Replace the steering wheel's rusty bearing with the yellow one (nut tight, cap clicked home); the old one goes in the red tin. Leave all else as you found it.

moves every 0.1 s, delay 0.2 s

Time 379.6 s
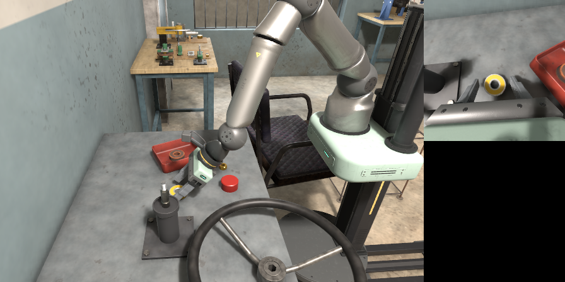C533 R473644405434575497495500600070e550522437

R500501500
hold
R500500500500500500460
R500500500500499500460
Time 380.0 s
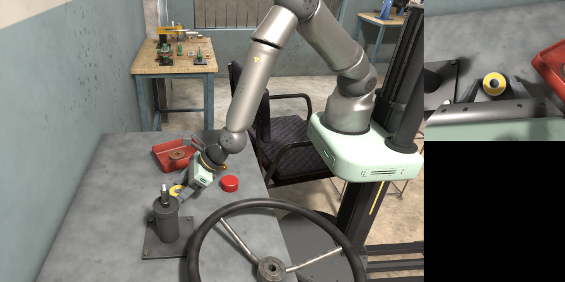C533 R473645405434575497495500600070e548524437

R500500500500499500460
R500500500500500500490
R500500500500501500490
R500500500500500500490
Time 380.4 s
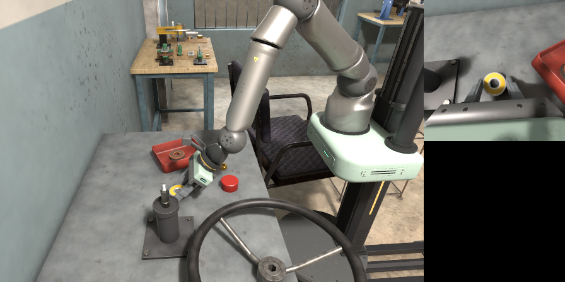C533 R473646405434575497495500600051e548524437

hold
hold
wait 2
R500493500
R500484500
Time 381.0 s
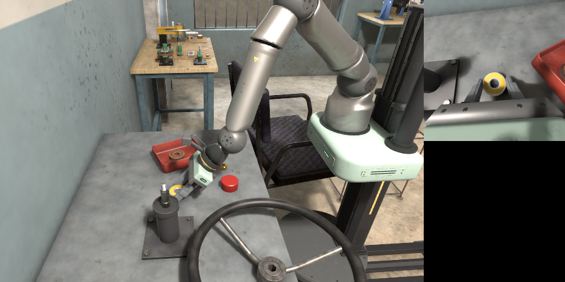C533 R473646405434575496495500600051e548524437

R500473498
R500464496500499500500
R500457491500497500500
R500453486500496500500
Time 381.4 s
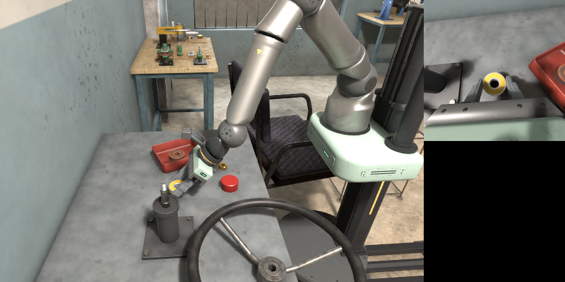C533 R473637405434575496494500600051e555517437

R499453480500495500500
R499455476500495500500
R498458473501496500500
R498460470501496500500
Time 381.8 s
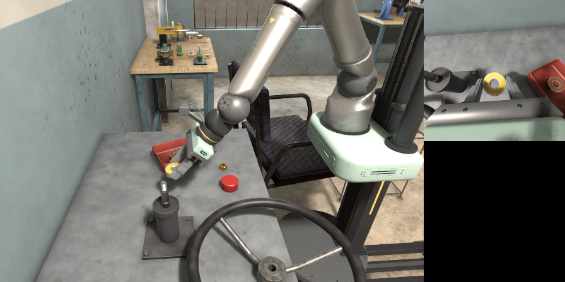C533 R473619399434575492489500599051e564509438

R498462466500495500500
R498466464499495500500
R498473461500496500500
R499482461500496500500
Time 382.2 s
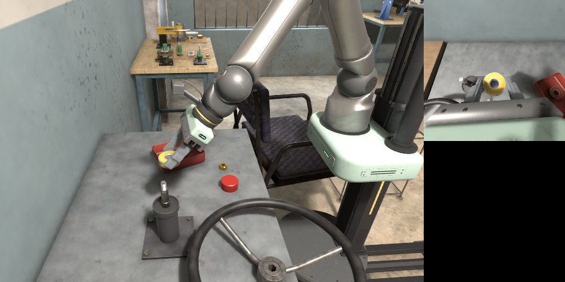C533 R472601386435575489482500598051e566506442

R499497469500497501500
R499511480500498501500
R499515489
R500513497
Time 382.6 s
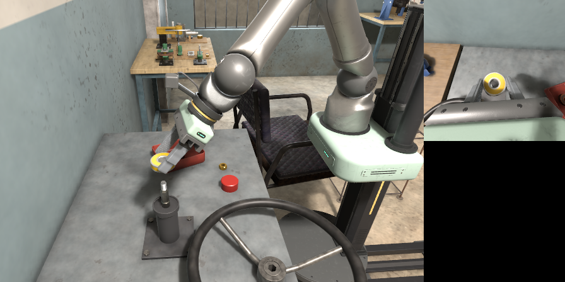C533 R472593370436575485477500597051e564509439

R500507500
hold
hold
hold
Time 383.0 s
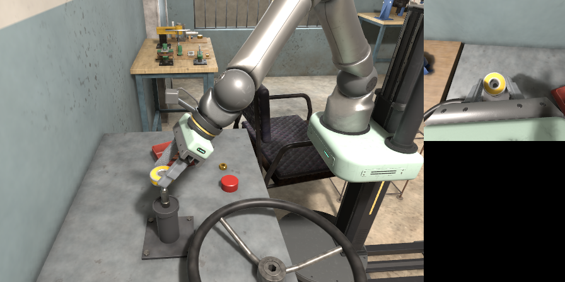C533 R471599367436575484476499597051e562512436

R500503501
R500507501
R500511500
R500513499
R501516499
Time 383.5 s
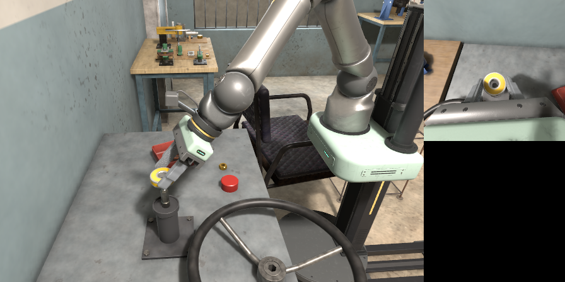C533 R471601367436575485476499597051e562512435

R500519501
R500520500
R500518500
R501515500
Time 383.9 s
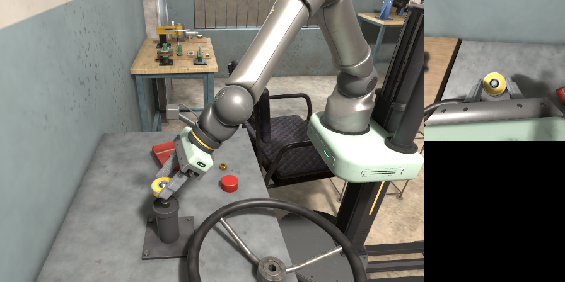C533 R471608367436575484476499597051e560515432

R501512500
R500509500
R500506501
R500506501
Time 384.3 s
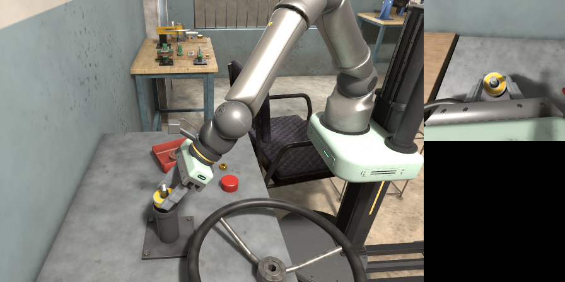C533 R472615367436575484476499597051e559517429

R500505500500500499500
hold
hold
R500505500500500499513
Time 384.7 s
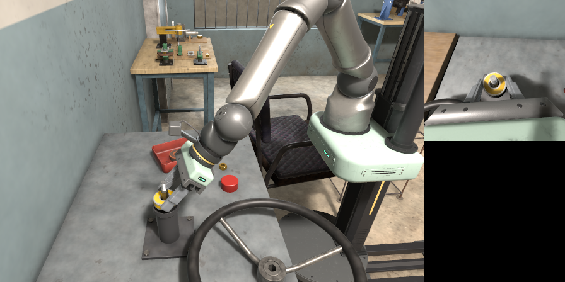C533 R471616367435575484476500597051e560517428

hold
hold
R500499501
R500496501
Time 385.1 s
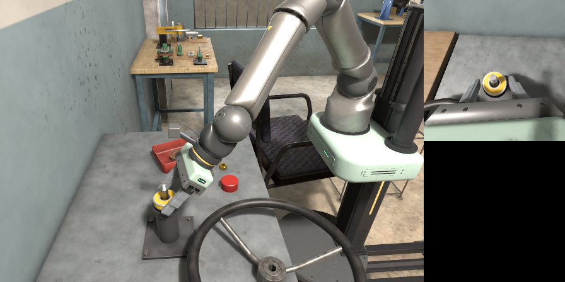C533 R471617367436575484476500597064e559518428

R500491500
R499487500
R499486500
R499490499
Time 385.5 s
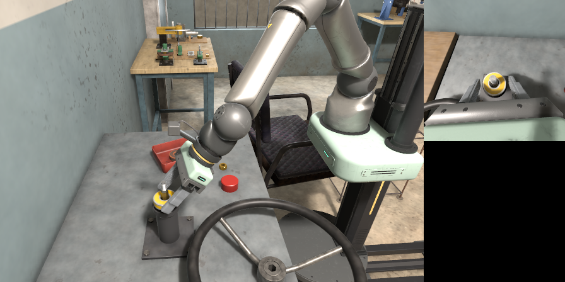C533 R472615367436575484476500597064e559517429

R499496500
R500500500
hold
R500500500500500500466
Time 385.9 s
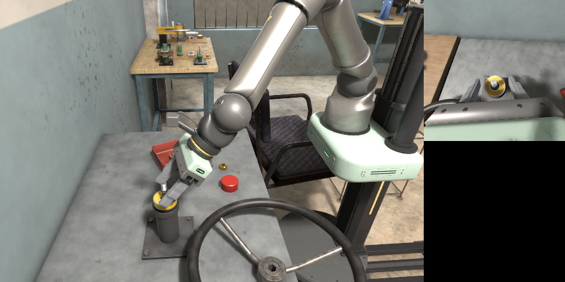C533 R471611367436575484476500597064e559516431

R500500500
hold
hold
R500502500
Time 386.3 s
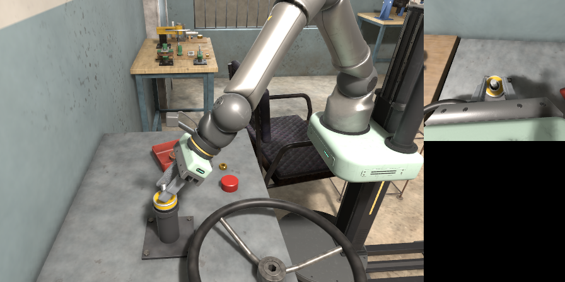C533 R471611367436575484476500597030e560516431

R500504500
R500507500
R500510500
R500513500
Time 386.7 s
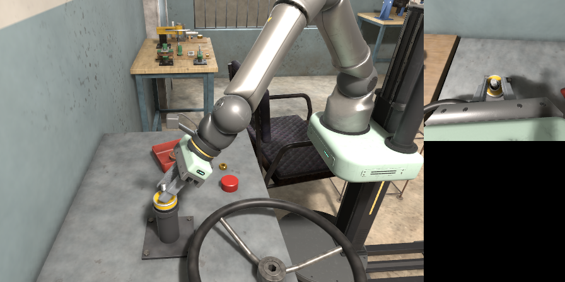C533 R471612367436575484476500597030e559516431

R500517500
R500519500
R500519501501500499500
R500517501
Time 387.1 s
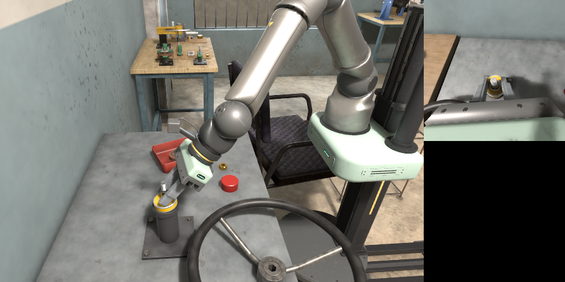C533 R471615367435574483476501597030e559517429

hold
R500518501
hold
hold
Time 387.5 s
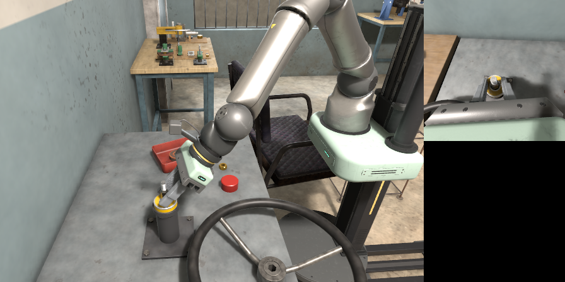C533 R471615367434573483476500597030e560517428

R500510501
R500501501
R501487501
R503471499500500499540
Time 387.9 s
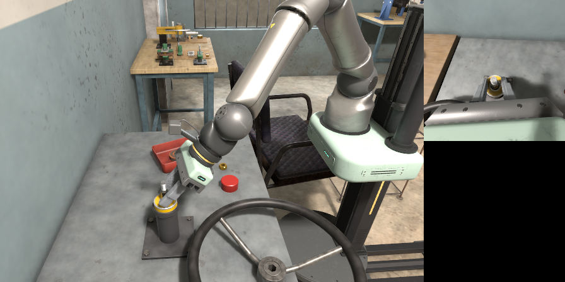C533 R471615367435574484476500597030e560517428

R513462493500500499540
R524464487500501499540
R535475481500501500540
R542489478501501500540
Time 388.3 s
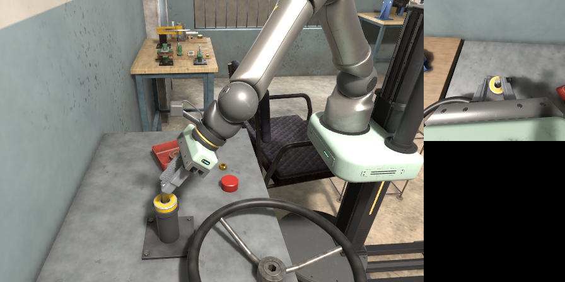C533 R475602365436575484476500597030e562513433

R544500476500501500514
R544507476
R544513476
R543517476501501500500
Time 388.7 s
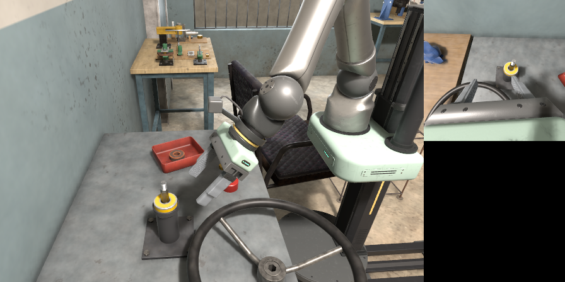C533 R496599354436575485477500597076e573508429

R541521478
R539525479
R536529480
R533533482500501500500
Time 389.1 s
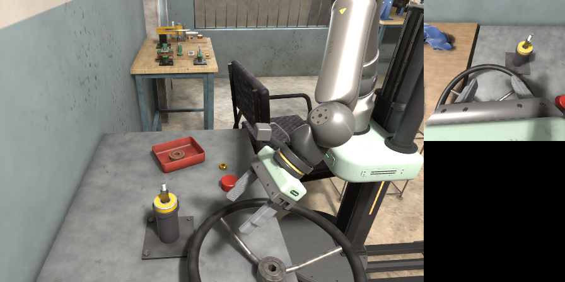C533 R512606345435575486478500598076e578509423

R525534487
R515533492
R506525496
R502516499
